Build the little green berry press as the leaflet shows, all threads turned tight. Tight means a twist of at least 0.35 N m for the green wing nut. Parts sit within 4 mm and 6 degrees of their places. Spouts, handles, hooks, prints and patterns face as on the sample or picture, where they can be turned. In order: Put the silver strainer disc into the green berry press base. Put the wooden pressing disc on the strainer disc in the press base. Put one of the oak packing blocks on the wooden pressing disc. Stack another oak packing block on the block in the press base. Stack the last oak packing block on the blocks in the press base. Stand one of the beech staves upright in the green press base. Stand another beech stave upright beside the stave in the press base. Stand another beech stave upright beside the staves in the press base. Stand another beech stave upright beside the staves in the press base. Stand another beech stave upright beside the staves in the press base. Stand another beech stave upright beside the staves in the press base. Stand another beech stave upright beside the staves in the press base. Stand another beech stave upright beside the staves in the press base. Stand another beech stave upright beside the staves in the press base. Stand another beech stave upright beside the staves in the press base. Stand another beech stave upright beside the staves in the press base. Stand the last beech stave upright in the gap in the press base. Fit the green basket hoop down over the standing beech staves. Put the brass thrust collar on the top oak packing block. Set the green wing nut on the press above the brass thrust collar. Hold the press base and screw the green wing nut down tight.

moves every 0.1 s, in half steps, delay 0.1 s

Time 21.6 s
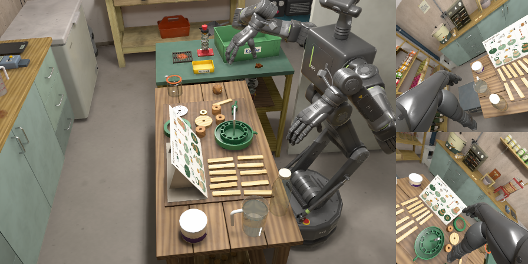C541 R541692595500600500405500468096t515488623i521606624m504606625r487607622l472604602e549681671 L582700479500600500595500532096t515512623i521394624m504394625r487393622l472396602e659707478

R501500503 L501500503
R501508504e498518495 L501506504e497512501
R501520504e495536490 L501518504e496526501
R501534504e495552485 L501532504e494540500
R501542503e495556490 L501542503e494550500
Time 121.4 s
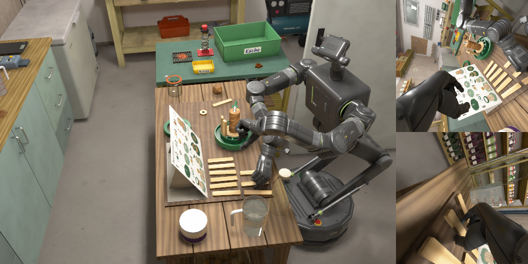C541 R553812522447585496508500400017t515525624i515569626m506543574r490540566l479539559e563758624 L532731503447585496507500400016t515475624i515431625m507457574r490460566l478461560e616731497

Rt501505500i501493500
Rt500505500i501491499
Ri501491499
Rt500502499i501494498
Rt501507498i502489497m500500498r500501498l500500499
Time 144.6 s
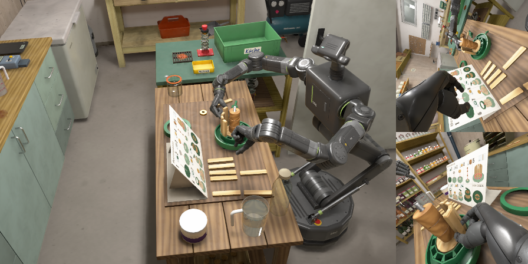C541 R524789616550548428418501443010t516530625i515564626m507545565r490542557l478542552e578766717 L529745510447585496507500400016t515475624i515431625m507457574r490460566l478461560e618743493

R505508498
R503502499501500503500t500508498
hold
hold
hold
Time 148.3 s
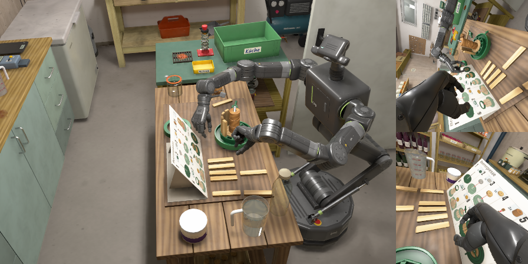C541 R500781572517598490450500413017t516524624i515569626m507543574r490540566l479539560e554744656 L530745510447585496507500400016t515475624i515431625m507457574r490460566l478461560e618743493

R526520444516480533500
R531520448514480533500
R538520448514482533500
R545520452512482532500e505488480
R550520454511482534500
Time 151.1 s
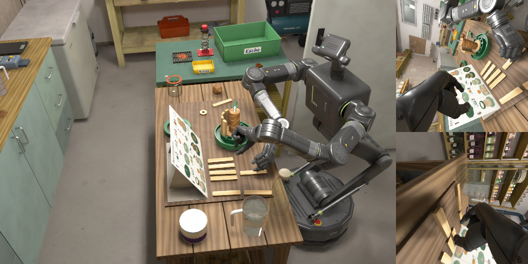C541 R554801538424564496505500400017t516524624i515569626m507543574r490540566l479539560e560742632 L530745510447585496507500400016t515475624i515431625m507457574r490460566l478461560e618743493

hold
R501504503
R501514503
R501528503
R501538503
R501542503
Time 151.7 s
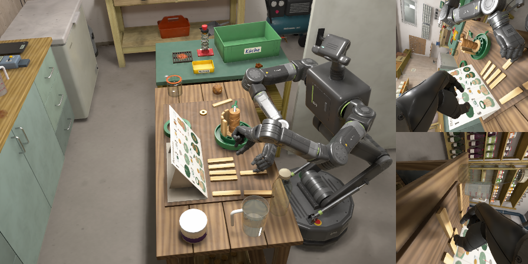C541 R554804539424564496505500400017t516524624i515569626m507543574r490540566l479539560e560744632 L530745510447585496507500400016t515475624i515431625m507457574r490460566l478461560e618743493

R501538503
R501526503
R501514503e502506494
hold
hold
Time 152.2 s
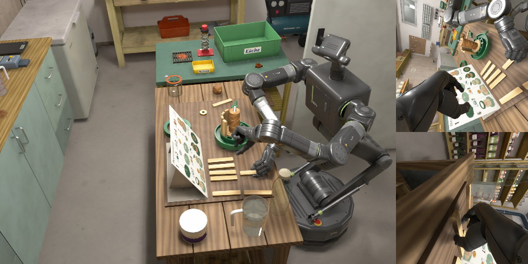C541 R554813539424564496505500400017t516524624i515569626m507543574r490540566l479539560e560750631 L530745510447585496507500400016t515475624i515431625m507457574r490460566l478461560e618743493

Rt500501501
hold
hold
Rt500501500
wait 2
Rt500506500i500494500
hold
Rt500506500i500494500
Rt500501500i500498500
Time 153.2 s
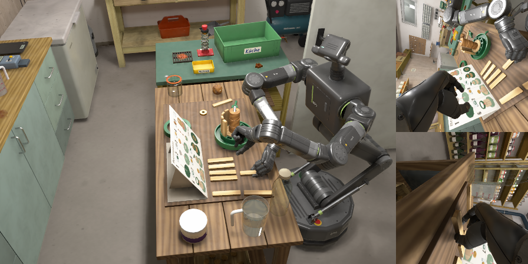C541 R554813539424564496505500400011t515528625i515565626m507543574r490540566l479539560e560749631 L530745510447585496507500400016t515475624i515431625m507457574r490460566l478461560e618743493

Rt501506498i501493498m500500499l500500499
Rt501512496i502488496m500500497r500500497l500500497
Rt502516495i503485495l501500497
Rm500500497r500500497
R501494503m500500497r500500497l501501497
R501488503m500500497
R504476506501502498500m500500497r500500497
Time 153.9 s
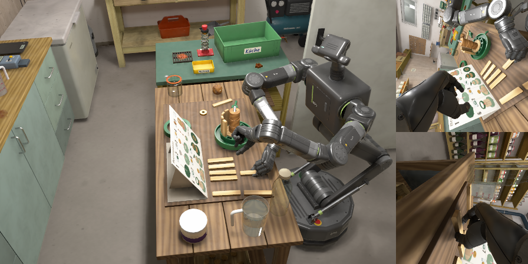C541 R554813539424564496505500400008t515530624i516563625m507544570r490540562l479539556e560749631 L530745510447585496507500400016t515475624i515431625m507457574r490460566l478461560e618743493

R510466514500506494500m500500497r500500497l500500498
R518460526500512487500
R526460539499518480500m500500497r500501498l500500498
R529462549498524476500
R529466555497526471500e492480527
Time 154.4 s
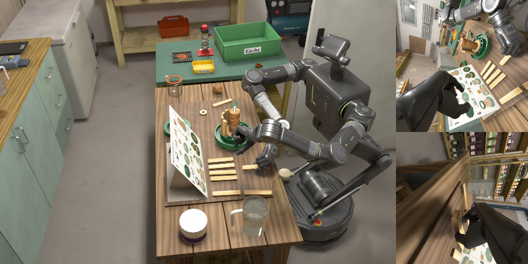C541 R557806543429570502497500400008t515530624i516563625m507544566r491540558l479540553e559745634 L530745510447585496507500400016t515475624i515431625m507457574r490460566l478461560e618743493

R529468557498528470500m500501498r499501499l500501499
R526468558496528471500
R522470559496528471500
R518470557493528472500r500501499l500501499
R515470559491528471500
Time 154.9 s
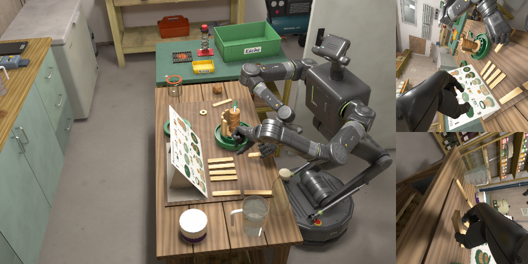C541 R565798559453587513472500404009t515530624i516563625m507545563r490541557l478541552e556741645 L530745510447585496507500400016t515475624i515431625m507457574r490460566l478461560e618743493

R511470557489526471500
R507470558489526473500e491498561
R505470557489528473500e493498561
R501470556486528474500e496502564
R499470557484528473500e500506572
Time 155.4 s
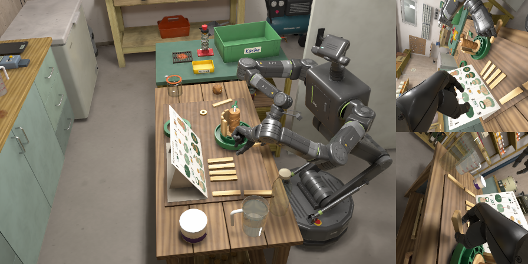C541 R568792571475596513453499412009t515530624i516563625m507545563r490542556l478542551e554741657 L530745510447585496507500400016t515475624i515431625m507457574r490460566l478461560e618743493

R494472557483528475500e503508575
R493474557483528477500e506508579
R489474555483526477500
R486474557480526478500
R482474555480526478500t503515496i501486496r500501499
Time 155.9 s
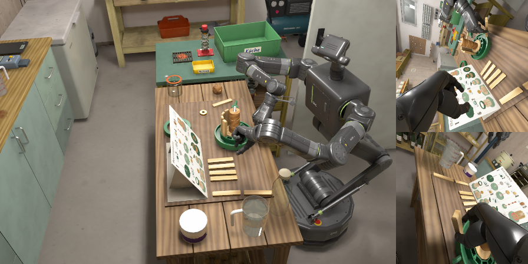C541 R568786584498600501433499426009t515530624i516563625m507545563r490542556l478542551e556743676 L530745510447585496507500400016t515475624i515431625m507457574r490460566l478461560e618743493

R481474555478528479500
R476474555477528481500
R475476557476528483500
R472476554476526483500
R469474552474526484500
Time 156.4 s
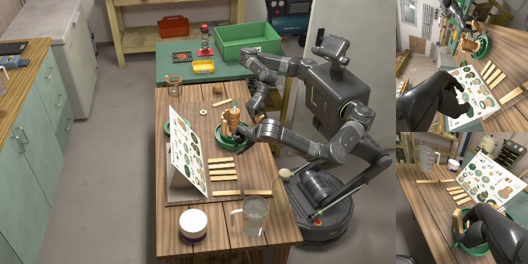C541 R563780597513597480417499444009t517531624i515564626m507545563r490543555l478542551e563747698 L530745510447585496507500400016t515475624i515431625m507457574r490460566l478461560e618743493

R464478553474528484500
R462486552473528486500
R460494552472528488500t500514496e560508570
R458502551472526490500
R455510550471526492500 L502498501
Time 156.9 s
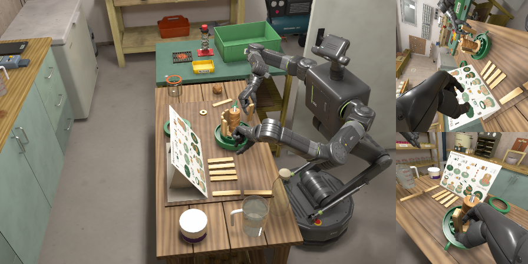C541 R553775610517586452406500467009t516531624i515564626m507545563r490543555l478542551e579751721 L529745510447585496507500400016t515475624i515431625m507457574r490460566l478461560e618743493

R453514549473528492500
R450516544474526495500
R451516538476524496500
R453518526480518497500
R456518510487512500500
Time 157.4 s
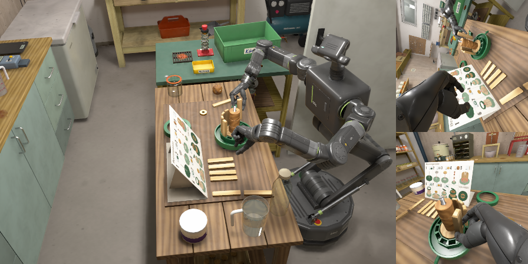C541 R542779620509573433401500486009t516531624i515564626m507545563r490543555l478542551e590753729 L529745510447585496507500400016t515475624i515431625m507457574r490460566l478461560e617743493

R467516497494506500500
R477510492
R489504494
R497500497
hold
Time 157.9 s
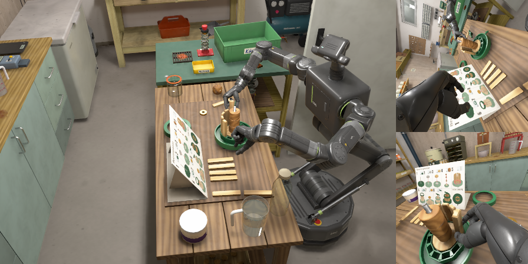C541 R533782620506569428400500492008t516531624i515564626m507545563r490543555l478542551e589755728 L529745510447585496507500400016t515475624i515431625m507457574r490460566l478461560e617743493

Rt501513496i503484495
hold
hold
hold
hold
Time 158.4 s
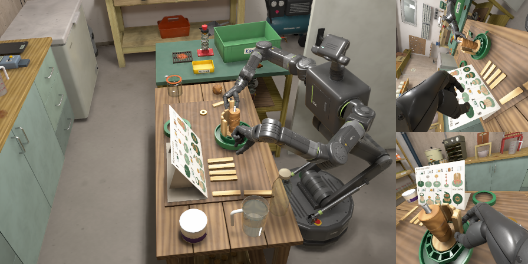C541 R533782620506569428400500492009t516530624i516563626m507545563r490543555l478542551e589755728 L529745510447585496507500400016t515475624i515431625m507457574r490460566l478461560e618743493

R503498499
hold
hold
R503498499
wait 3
Le488514509
Le482524515
Le479526518
Le479522518
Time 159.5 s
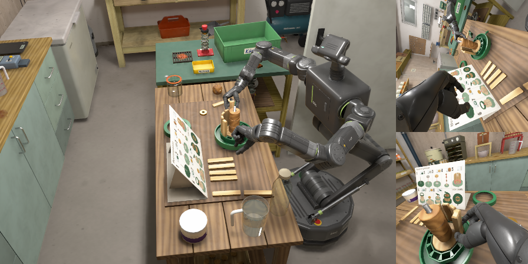C541 R533782620506569428400500492009t516530624i516563626m507545563r490543555l478542551e589755728 L529745510447585496507500400016t515475624i515431625m507457574r490460566l478461560e615746495

Le481520519
hold
hold
hold
hold
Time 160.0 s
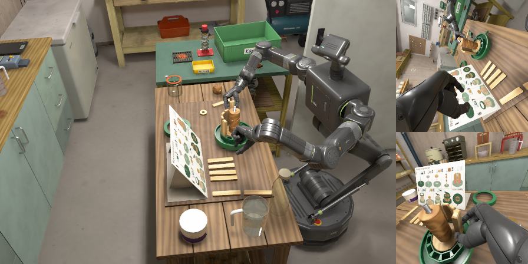C541 R533782620506569428400500492009t516530624i516563626m507545563r490543555l478542551e589755728 L529745510447585496507500400016t515475624i515431625m507457574r490460566l478461560e612749497

L490504503496500501500
L475514506492500499500
R504500501 L451532512485500499500
R504504501499500502500 L432546518481500500500
R504506501 L420560527477500498500
R502506501501500503500 L420566533477500498500
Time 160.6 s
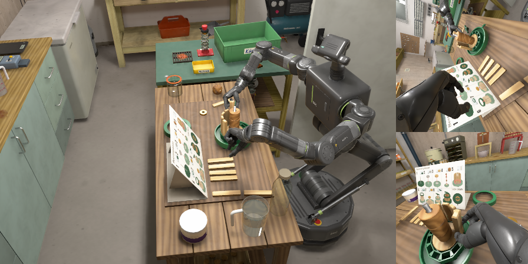C541 R534783620506569428400500492009t516530624i516563626m507545563r490543555l478542551e589755728 L520751512448585489507492401016t515475624i515431625m507457574r490460566l478461560e607747503

R502506501 L426576540479500499500
R503506499 L439578546485500501500
R503504499 L455586554491500501500
R503502499 L474588561
L495588566504500501500
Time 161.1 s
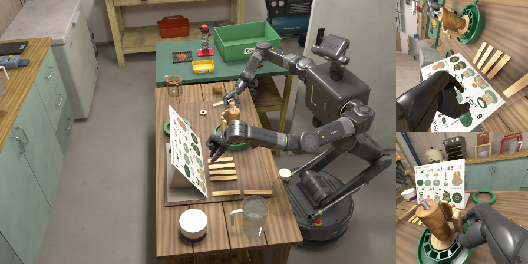C541 R533785620505569428400499492009t516530624i516563626m507545563r490543555l478542551e589756728 L503773524449583477507477403016t515475624i515431625m507457574r490460566l478461560e597751518

L515584571512498502500
L532578571518498502500
L545572569522500504500
R503498499 L553564566522502504500e544588473
L556556558523500502500
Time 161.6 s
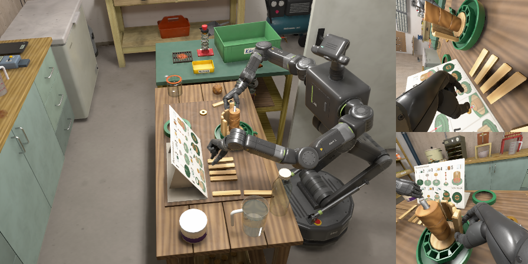C541 R533785620505569428400499492009t516530624i516563626m507545563r490543555l478542551e589756728 L507791540448584484508486401016t515475624i515431625m507457574r490460566l478461560e602770515

L546540544519500500500
L532524528515500501500
L516508514
L508502503
hold
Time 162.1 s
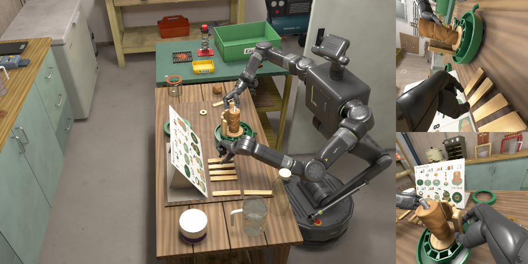C541 R533785620505569428400499492009t516530624i516563626m507545563r490543555l478542551e589756728 L516801550447585496508500400016t515475624i515431625m507457574r490460566l478461560e611784511

hold
L503498499
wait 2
R503500497502500501500 L503506499
R503504497 L503514499
R504510495506500500500 L504530501
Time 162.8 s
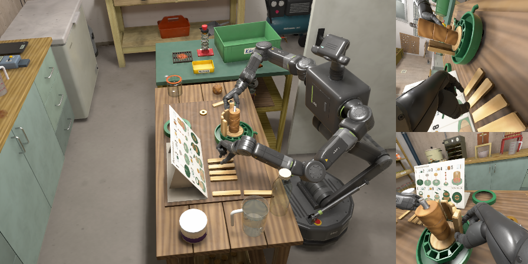C541 R533785620505569428400499492009t516530624i516563626m507545563r490543555l478542551e589756728 L516801550447585496508500400016t515475624i515431625m507457574r490460566l478461560e611784511

R504514495508500501500 L504540501
R503518492510500501500 L503544503
R503518492508500501500 L502538501
R502514494506500500500 L502526501
R503508497504500501500 L503516499
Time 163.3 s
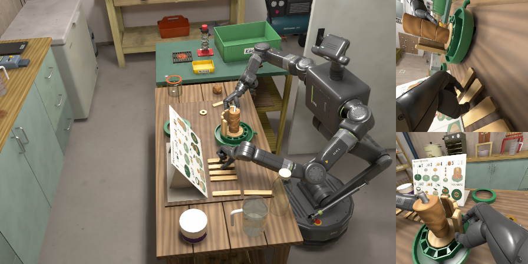C541 R534790619505574433400499492009t516530624i516563626m507545563r490543555l478542551e586758726 L517812551447585496508500400016t515475624i515432625m507457574r490460566l478461560e613789512

R503502499
R503500499502500501500
hold
hold
hold
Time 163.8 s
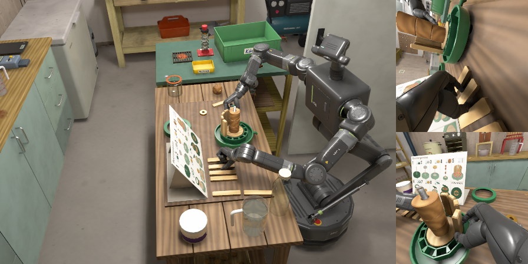C541 R534791619504575434400499492009t516530624i516563626m507545563r490543555l478542551e586758726 L517813551447585496508500400016t514475624i515431625m507457574r490460566l478461560e613789512

Rt500507498i500492498 Lt501495500i501505500
Rt499500500i500499500
Rt500499500i500501500
Rt500499500i500502500 Lt500495500i500506500
Rt500499500i500503500 Li500506500
Rt500498500i500504500 Lt500499500i500502500
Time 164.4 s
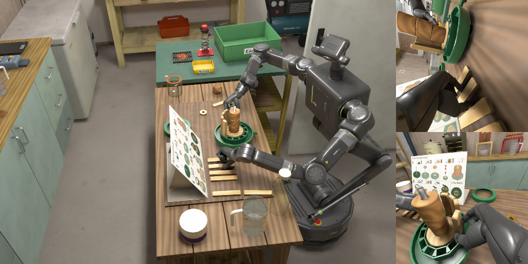C541 R534791619504575434400499492012t516528625i516564626m507545563r490543555l478542551e586758726 L517813551447585496508500400010t515471625i515434626m507457574r490460566l478461560e613789512

Rt500496500i500505500 Lt501494498i501507498m499499499r500500499l501500499
Rt500497500i500506500 Lt502489497i502512496m500500497r500500497l501500497
Ri500507501 Lt502486496i503516495
Ri500507501 Lm500500497r500500497l501500497
Ri500508501 L503496499t501485495i502515495m500500497r500500497l501500497
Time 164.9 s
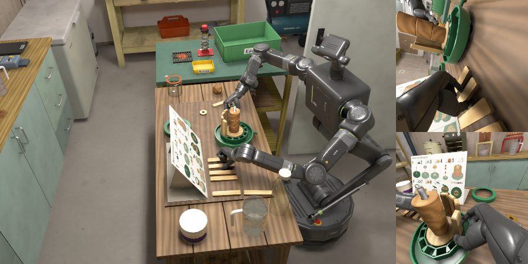C541 R534791619504575434400499492016t515524625i516566625m507545563r490543555l478542551e586758726 L517813551447585496508500400008t515470624i515436626m507457571r490460563l479461557e613789512

R499496502i500508501 L503490499t501485496m500500497
R500494506i500509501 L502478501501498498500m500500497r500500497l500500498
R499492510 L501464503500496494500t501490497i502511497m500500497r500500497l500500498
R498490516i500509501 L503458510501492485500t501493498i501507498m500500497
R499488521i500506501 L505458515504486478500m500500497r500499498l500499499
